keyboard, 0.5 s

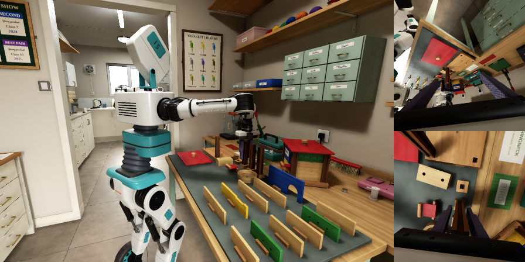R 300 377 1043, 0 100 0, 94 0 34, 46. L -131 146 1418, 66 68 -31, 42 0 91, 128. Base. Camera 1240, 0 20 98, 100 0 0

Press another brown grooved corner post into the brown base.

R> f8 x40
